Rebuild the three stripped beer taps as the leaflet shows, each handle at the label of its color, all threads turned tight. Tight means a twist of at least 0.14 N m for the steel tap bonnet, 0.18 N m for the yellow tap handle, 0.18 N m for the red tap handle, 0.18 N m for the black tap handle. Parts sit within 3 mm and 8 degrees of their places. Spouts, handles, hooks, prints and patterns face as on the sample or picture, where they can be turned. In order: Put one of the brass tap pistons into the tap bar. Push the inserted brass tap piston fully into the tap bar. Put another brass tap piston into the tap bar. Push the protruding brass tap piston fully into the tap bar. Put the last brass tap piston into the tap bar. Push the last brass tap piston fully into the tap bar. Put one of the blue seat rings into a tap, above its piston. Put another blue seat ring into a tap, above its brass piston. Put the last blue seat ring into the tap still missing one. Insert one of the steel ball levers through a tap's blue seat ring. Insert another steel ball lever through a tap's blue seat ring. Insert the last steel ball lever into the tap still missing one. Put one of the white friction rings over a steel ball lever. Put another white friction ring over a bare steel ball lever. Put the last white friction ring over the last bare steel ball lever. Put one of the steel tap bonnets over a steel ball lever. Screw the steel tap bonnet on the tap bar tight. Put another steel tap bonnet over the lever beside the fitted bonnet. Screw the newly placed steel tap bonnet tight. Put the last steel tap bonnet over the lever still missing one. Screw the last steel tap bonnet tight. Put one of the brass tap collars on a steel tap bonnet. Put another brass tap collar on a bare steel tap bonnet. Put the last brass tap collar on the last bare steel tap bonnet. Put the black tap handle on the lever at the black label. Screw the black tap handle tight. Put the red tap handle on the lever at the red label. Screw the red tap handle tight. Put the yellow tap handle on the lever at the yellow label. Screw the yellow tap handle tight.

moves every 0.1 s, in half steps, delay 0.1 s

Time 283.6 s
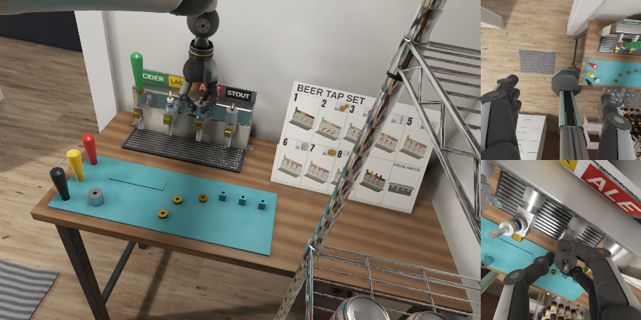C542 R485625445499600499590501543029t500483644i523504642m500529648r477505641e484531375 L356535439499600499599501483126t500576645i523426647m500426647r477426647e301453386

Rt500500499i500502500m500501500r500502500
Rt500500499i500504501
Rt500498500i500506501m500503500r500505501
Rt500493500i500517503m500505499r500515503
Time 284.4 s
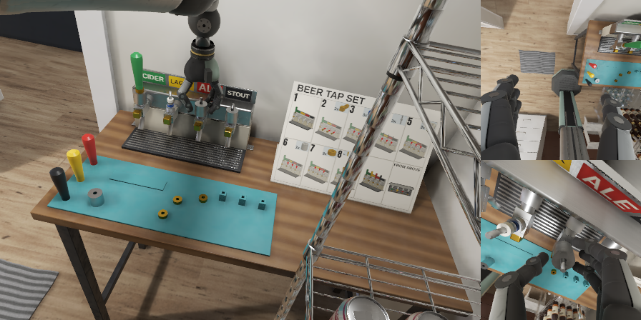C542 R486625445499600499591501541050t500470644i523531646m500538647r477530646e484531375 L357535439499600499599501483126t500576645i523426647m500426647r477426647e301453386

Ri500497500r500498500
Rt500499501i500494500m500497500r500495500
Rm500497500
Rm500497500
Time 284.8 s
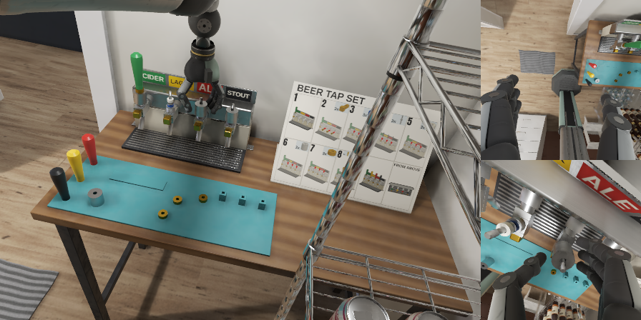C542 R486625445499600499591501542050t500467645i523532646m500535647r477532646e484531375 L357535439499600499599501483126t500576645i523426647m500426647r477426647e301453386

Rm500497500
hold
R497492498500498500500
R498470496500486500500e498478506
R497446493500468500500e508462498
R495434482500448500500e522444489
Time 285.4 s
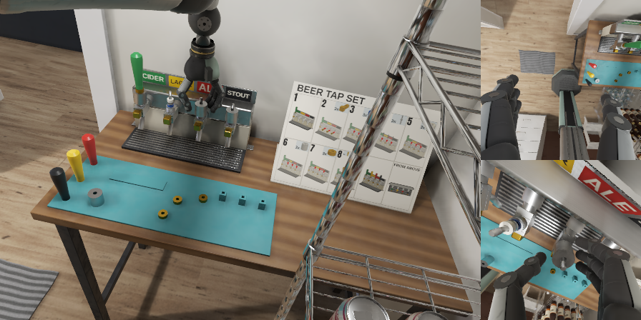C542 R486623445499600499589501546047t500467645i523531646m500532647r477531646e484529375 L357535439499600499599501483126t500576645i523426647m500426647r477426647e301452386

R492442463500430500500e535444473
R482468437499414502500e546464461
R469496421499406502500e547482452
R452526418499412502500e536500462
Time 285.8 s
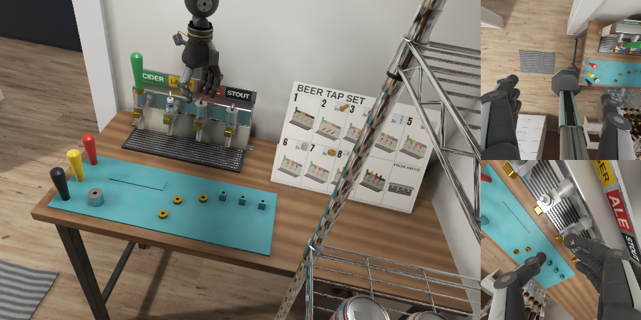C542 R483612435500600499548501588047t500467645i523531646m500532647r477531646e496518365 L356535439499600499599501483126t500576645i523426647m500426647r477426647e301452386

R434540426499420502500e520510477
R425548432499428502500e508516491
R422550437499430502500
R424550438500432500500
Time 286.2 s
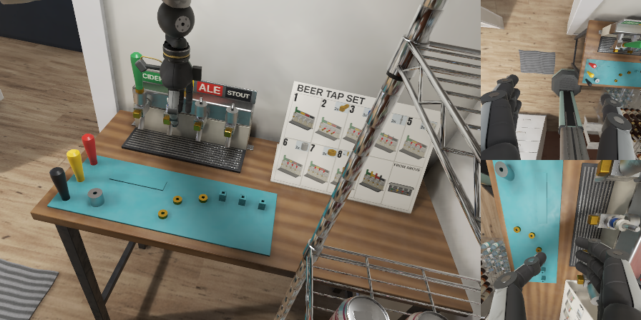C542 R472620422500600499496501600047t500467645i523531646m500532647r477531646e500519361 L357535439499600499599501483126t500576645i523426647m500426647r477426647e301453386

R424550438500432500500
R425550436499432502500
R423552435499432502500e483522518
R425550436499434502500e476520525
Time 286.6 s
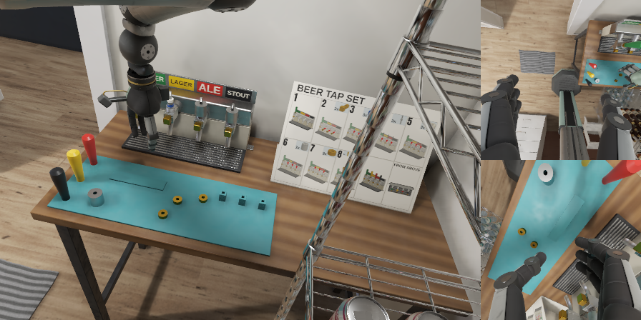C542 R453633407501600499441501581047t500467645i523531646m500532647r477531646e497525363 L357535439499600499599501483126t500576645i523426647m500426647r477426647e301453386

R425550439500434500500
R427550440502434501500
R429550442501436503500
R442548451499448502500
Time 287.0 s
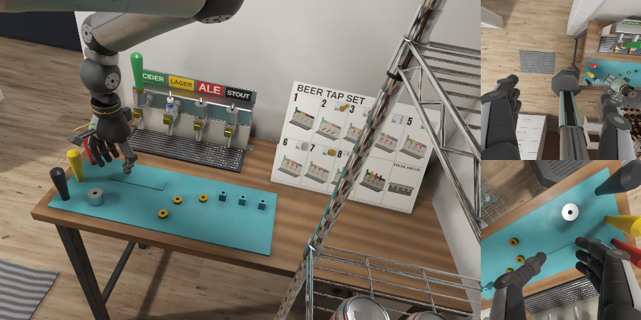C542 R439643396501600500412501548047t500467645i523531646m500532647r477531646e492530367 L356535439499600499599501483126t500576645i523426647m500426647r477426647e301452386

R455544462500462500500
R474536478500476500500
R488528489500488500500e484516509
R496516495e491506506
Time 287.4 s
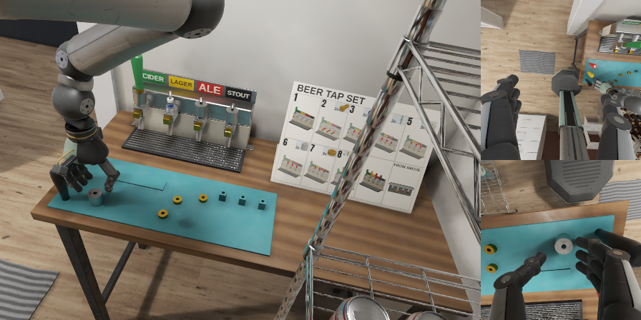C542 R429653388501600500402501519047t500467645i523531646m500532647r477531646e486538372 L356535439499600499599501483126t500576645i523426647m500426647r477426647e301452386

hold
hold
hold
hold
hold
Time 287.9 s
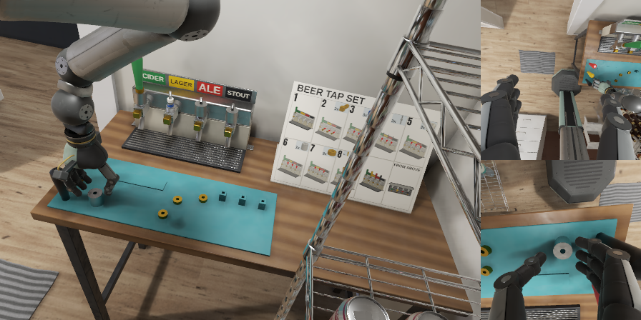C542 R428655387501600500401501517047t500467645i523531646m500532647r477531646e485538372 L356535439499600499599501483126t500576645i523426647m500426647r477426647e301453386

hold
R502498501
hold
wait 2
R498516496 Le509512497
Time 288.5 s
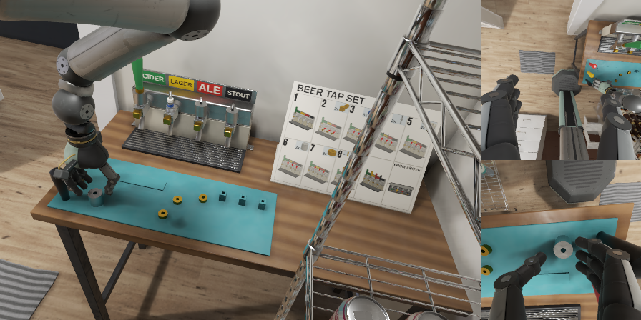C542 R429655388501600500401501517047t500467645i523531646m500532647r477531646e485538372 L356535439499600499599501483126t500576645i523426647m500426647r477426647e301453386

R495530494502500501500
R496530495
R498520499
hold
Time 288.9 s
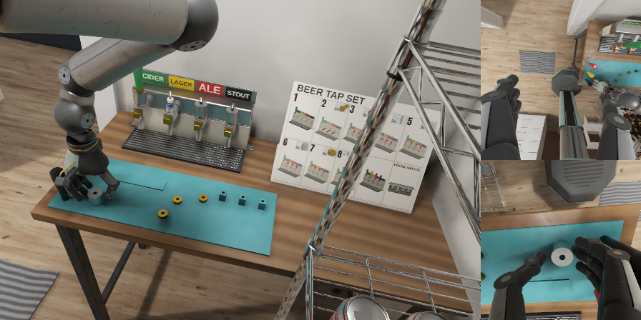C542 R428661387501600500401501517047t500467645i523531646m500532647r477531646e484543372 L357535439499600499599501483126t500576645i523426647m500426647r477426647e302454385

R499502497
hold
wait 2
Rt500504500i500497500m500496500r500497500
Rt500507500i500493500m500493500r500493500
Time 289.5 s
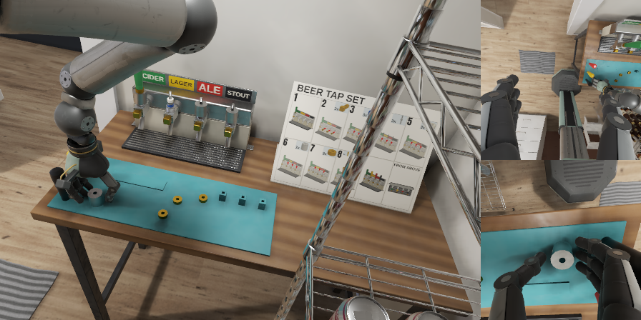C542 R428662387501600500401501517046t500468645i523531646m500531647r477531646e484543372 L356535439499600499599501483126t500576645i523426647m500426647r477426647e302454385

Rt500510500i500490500m500490500r500490500
Rt500506500i500495500m500495500r500495500
Rt500506500i500495500m500501500r500495500
Rt500503499i500500499m500499499r500499500
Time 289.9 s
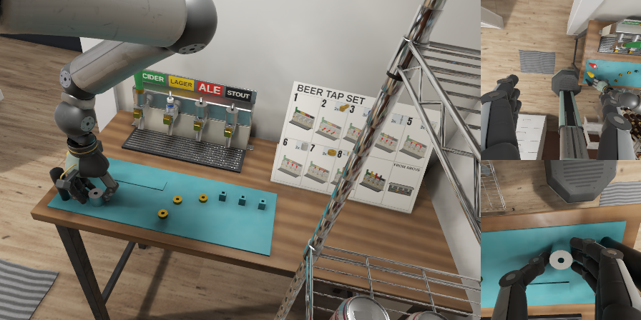C542 R428662387501600500401501517032t500476645i523522646m500526647r477522646e484543372 L356535439499600499599501483126t500576645i523426647m500426647r477426647e302454385

Rt500507497i500498499m500495498r500498499
Rt500511496i500496499m500491498r500496499
R498484499m500491498
R500458500500498500500t500510497i500495499m500489498r500496499
R506446509500488500500m500488497r500496499
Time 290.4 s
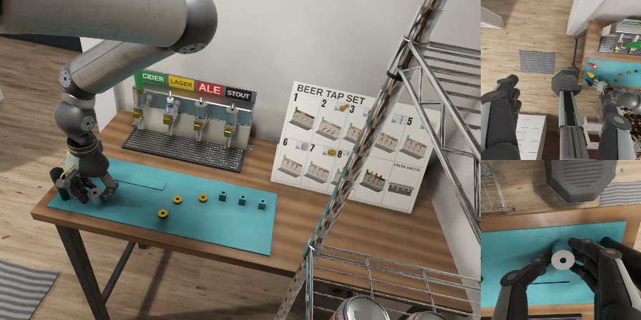C542 R428661387501600500401501517029t500479644i523519645m500526647r477519646e484543372 L356535439499600499599501483126t500576645i523426647m500426647r477426647e302454385

R513450521500476500500m500487497
R517460528500468500500i500498500m500486497
R520466531500464500500e503462507
R519470530500464500500
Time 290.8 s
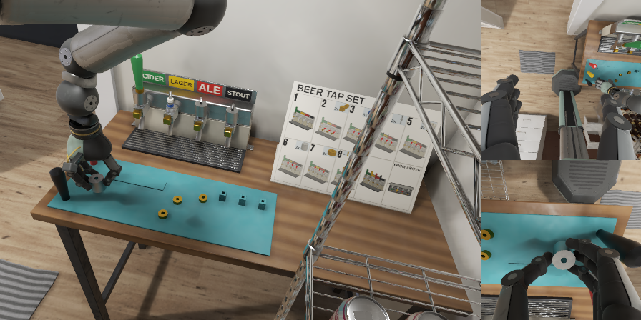C542 R431650391501600501400501501029t500480644i523516645m500526647r477516645e487535372 L356535439499600499599501483126t500576645i523426647m500426647r477426647e302454385

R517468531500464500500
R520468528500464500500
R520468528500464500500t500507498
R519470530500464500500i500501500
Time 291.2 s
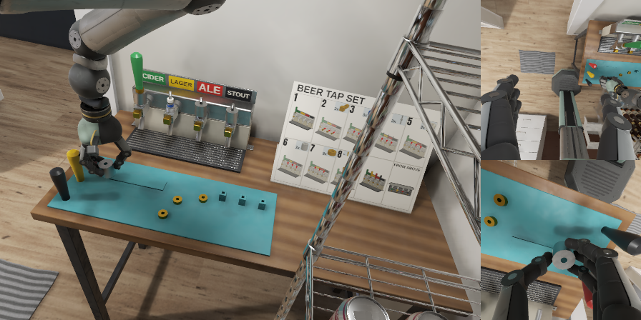C542 R436643399500600501404500471029t500480644i523515645m500526647r477516645e489526372 L356535439499600499599501483126t500576645i523426647m500426647r477426647e302454385

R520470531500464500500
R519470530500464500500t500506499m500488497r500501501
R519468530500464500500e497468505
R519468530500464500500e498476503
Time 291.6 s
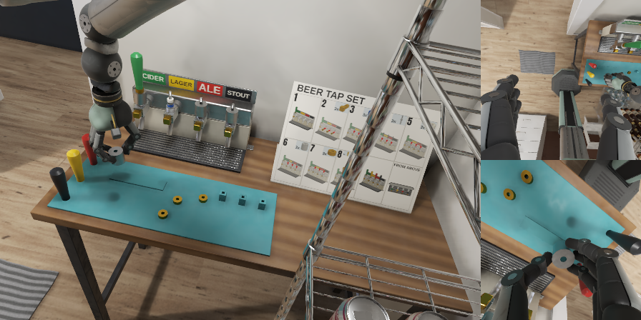C542 R440637406500600501416500446029t500479644i523516645m500526647r477516645e489520372 L357535439499600499599501483126t500576645i523426647m500426647r477426647e302454385

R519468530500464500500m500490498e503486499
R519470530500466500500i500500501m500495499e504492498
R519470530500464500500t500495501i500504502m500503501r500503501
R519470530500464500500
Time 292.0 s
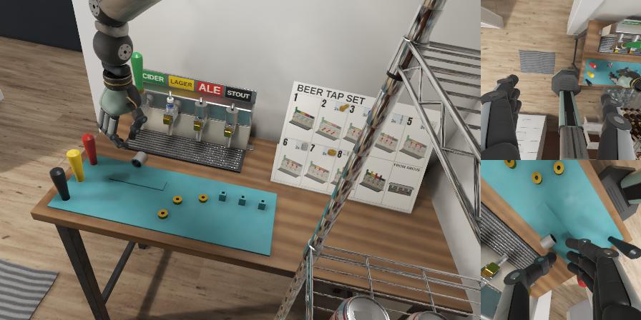C542 R445630413500600500434500425014t500484643i523516645m500516645r477517646e490517371 L356535439499600499599501483126t500576645i523426647m500426647r477426647e302454385

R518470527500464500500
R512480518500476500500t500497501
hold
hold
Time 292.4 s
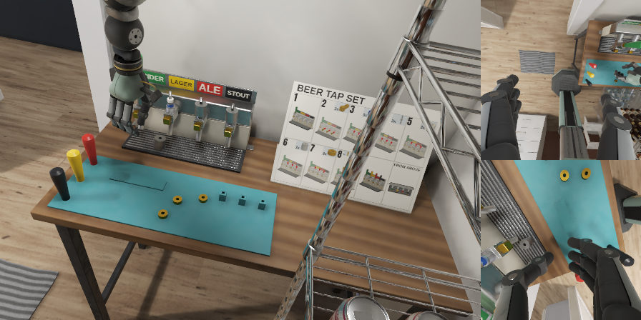C542 R448626418500600500451500413023t500479644i523520647m500519646r477519647e490514371 L357535439499600499599501483126t500576645i523426647m500426647r477426647e302454385

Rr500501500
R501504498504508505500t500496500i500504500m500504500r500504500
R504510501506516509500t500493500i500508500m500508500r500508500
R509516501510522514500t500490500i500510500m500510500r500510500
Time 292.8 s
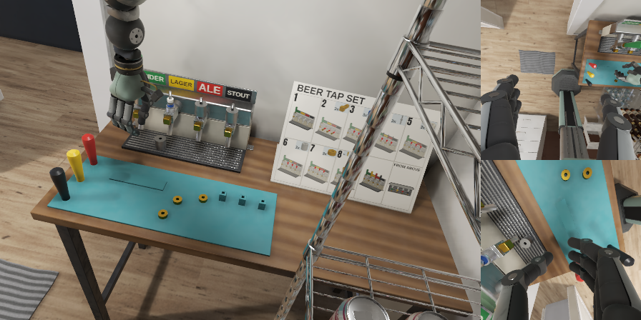C542 R448626418498600501449500414025t500478645i523520647m500520646r477521647e491514370 L356535439499600499599501483126t500576645i523426647m500426647r477426647e302454385

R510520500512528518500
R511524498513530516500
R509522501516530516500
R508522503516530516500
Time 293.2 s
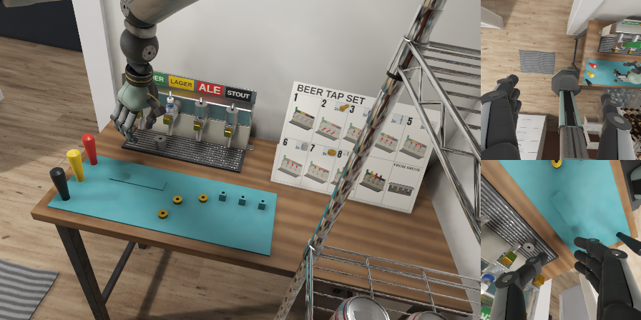C542 R450631419487598512431500427043t500469645i523530647m500530646r477530647e501521360 L357535439499600499599501483126t500576645i523426647m500426647r477426647e302454385

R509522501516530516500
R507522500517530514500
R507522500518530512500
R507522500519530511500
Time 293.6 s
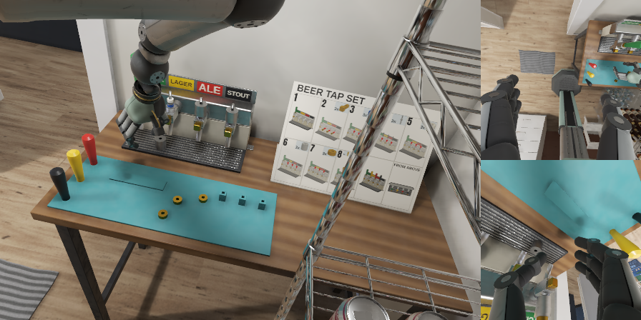C542 R452636420481595526418500443044t500468645i523530647m500530646r477530647e505526352 L357535439499600499599501483126t500576645i523426647m500426647r477426647e302454385

R507522500520530509500
R507522500520530509500e510526471
R507522500520530509500e506526477
R507524500522530507500e504530481
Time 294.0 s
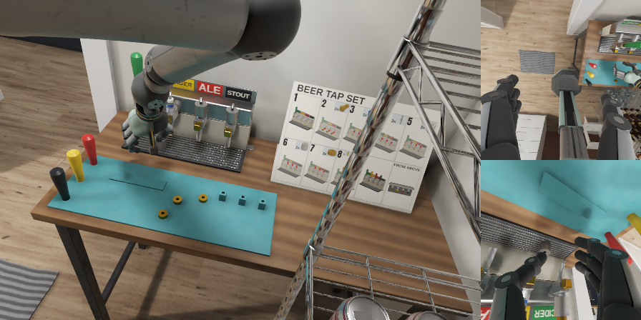C542 R455641421483587545406500465044t500468645i523530647m500530646r477530647e509533343 L357535439499600499599501483126t500576645i523426647m500426647r477426647e302454385

R503524502523528506500
R504530512524526504500
R501538523522524503500
R498542535521516502500
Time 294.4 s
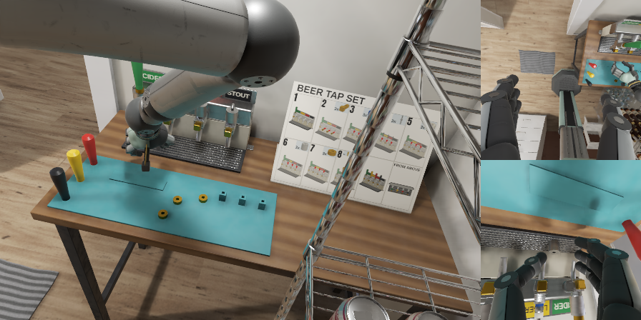C542 R456647423490579560401500483044t500468645i523530647m500530646r477530647e509539341 L357535439499600499599501483126t500576645i523426647m500426647r477426647e302454385

R495540543516508501500
R494532537510502500500
R494522527507500500500
R497510512
